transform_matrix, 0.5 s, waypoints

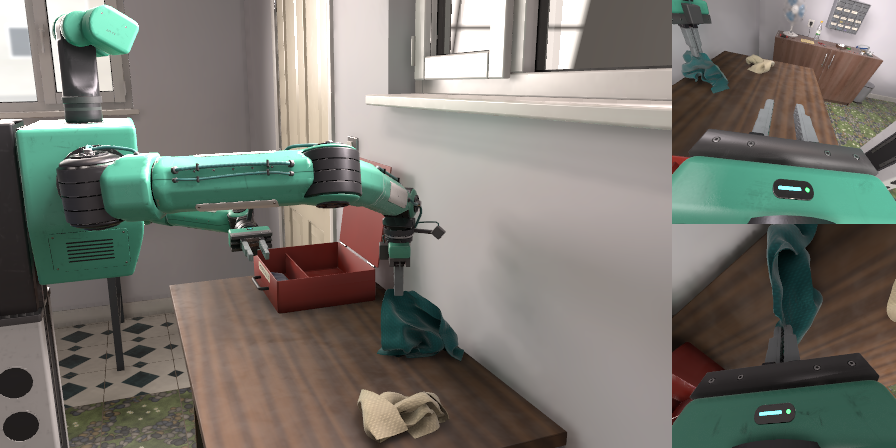R 704 -119 140, 0 0 -100, -39 -92 0, 2. L 427 135 187, 1 -98 -21, -100 -1 0, 31. Base. Camera 130 -1332 618, 32 92 -23, 94 -33 -2
right matrix: 0.923 -0.386 0.004 0.704 -0.386 -0.923 0.003 -0.119 0.002 -0.004 -1.000 0.140; gripper: 0.002
left matrix: 0.002 -1.000 0.008 0.427 -0.212 -0.008 -0.977 0.135 0.977 0.001 -0.212 0.187; gripper: 0.031
base: 0.000 0.000 0.000

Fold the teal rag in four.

right matrix: 1.000 -0.028 0.000 0.663 -0.028 -1.000 -0.001 -0.111 0.000 0.001 -1.000 0.223; gripper: 0.000
left matrix: 0.003 -1.000 0.009 0.426 -0.214 -0.009 -0.977 0.136 0.977 0.001 -0.214 0.187
base: 0.000 0.000 0.001
